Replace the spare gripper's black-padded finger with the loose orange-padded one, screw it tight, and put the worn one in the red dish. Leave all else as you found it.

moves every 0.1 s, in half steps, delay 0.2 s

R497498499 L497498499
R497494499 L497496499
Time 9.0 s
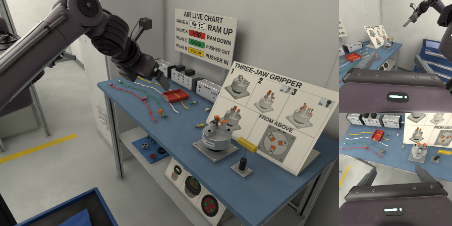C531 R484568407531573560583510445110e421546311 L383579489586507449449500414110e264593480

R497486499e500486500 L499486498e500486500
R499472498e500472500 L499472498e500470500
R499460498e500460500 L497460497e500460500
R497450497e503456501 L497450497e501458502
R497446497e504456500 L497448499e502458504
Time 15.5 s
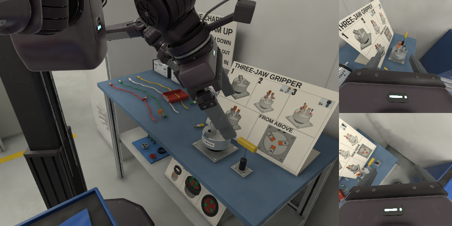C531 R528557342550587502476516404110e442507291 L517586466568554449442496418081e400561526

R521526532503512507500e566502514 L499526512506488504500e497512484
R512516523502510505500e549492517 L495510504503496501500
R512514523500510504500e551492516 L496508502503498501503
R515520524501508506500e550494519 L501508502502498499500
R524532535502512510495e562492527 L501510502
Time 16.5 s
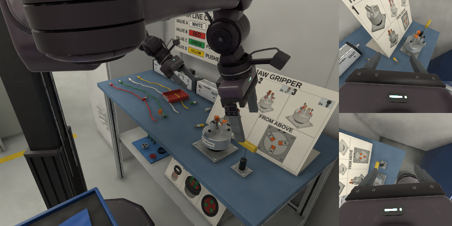C531 R546579365529596497445513417104e485503308 L519597470571561465456500410084e398565521

R535552572506528517470e577504593
R532552576508526518500e568512597
R532554576509526520473e558514601
R533552573508526518500e549522605
R526550563505522515497e536534591 Le507502501
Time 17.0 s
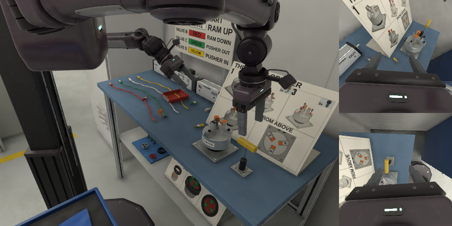C531 R555592384511599497426506433068e502501328 L519597471571561465456500410080e398564521

R517544543504516509500 L497498499
R507538521504508505500
R499530503
R498518496
R497508497
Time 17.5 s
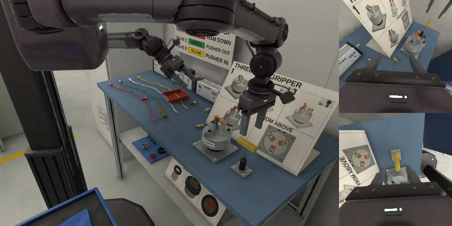C531 R561606396500600500416500446060e510510349 L519597471571561465456500410080e398564521

R497502499
hold
hold
hold
hold
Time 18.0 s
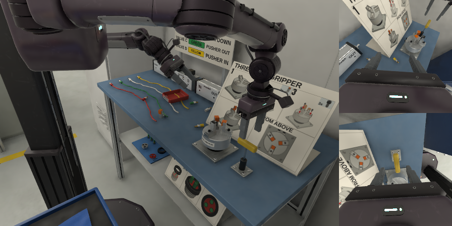C531 R561607396500600500416500445060e510511349 L519597471571561465456500410080e398564521

hold
R497496497 L497498497
L495498498
R497498497
hold
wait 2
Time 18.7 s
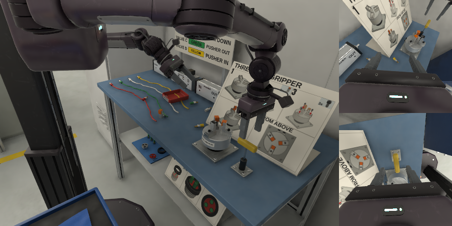C531 R561607396500600500416500445060e510510348 L519597470571561465456500410080e397564521

R497510497500498500494
R494524496500496500483
R493538494502496499500
R495550494504496498476
R498554495502496499500
R497552499500498500495
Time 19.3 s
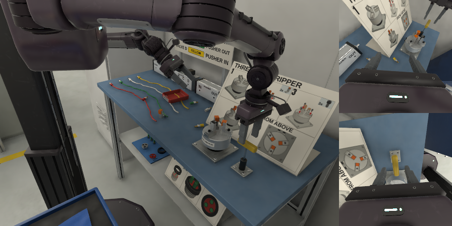C531 R560615395500600502418501443037e510515348 L519597471571561465456500410080e397564521

R498544501
R498538501501500497500
R497528499
R497518497
R497508499
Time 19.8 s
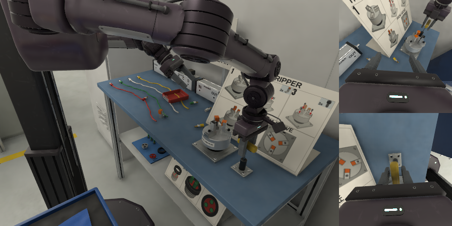C531 R560627395501600502418502442032e510522351 L519597471571561465456500410080e397564521

hold
hold
R497498499500500500467
hold
hold
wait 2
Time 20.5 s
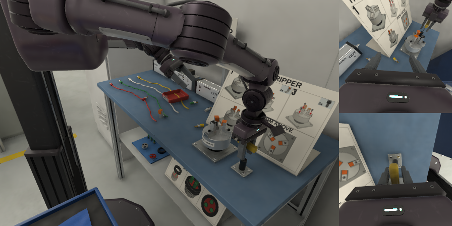C531 R560629395501600502419502442032e510522352 L519597470571561465456500410080e397564521

hold
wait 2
R497482497
R497464497
R497446497
R497434497e502460490 L497498497
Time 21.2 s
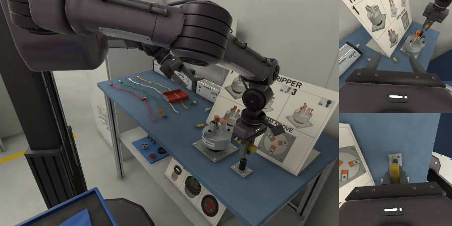C531 R560626395501600502419502442017e510520350 L519597471571561465456500410080e397564521

R497418497
R496408500500504500500
R488408508501520502500
R481416515499540503500e498448501
R469446525498562501500e500452509
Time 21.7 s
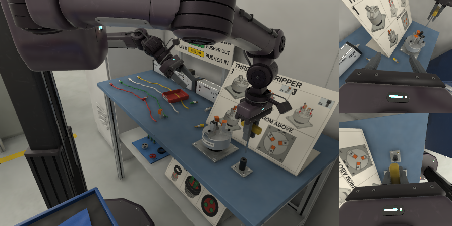C531 R560605395502600502417503445017e509508344 L519597470571561465456500410080e397564521

R462478532498580501500e501474513
R458496534499588503500e504490518
R460496533501590502500e504492518
R458496534500592500500e503492516
R458498534500592500500e504494518
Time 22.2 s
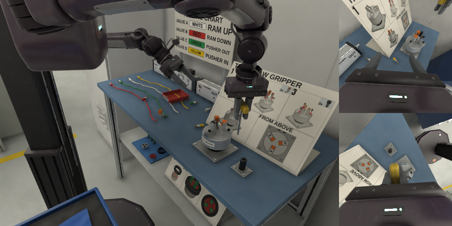C531 R551596403501600500401501510017e509500347 L519597470571561465456500410080e398564521

R458498534501590502500e505498520
R458496534501590502500e504498518
R458498534501590502500e504500518
R460498533501588502500e504500518
R465508529501574502500e505506520
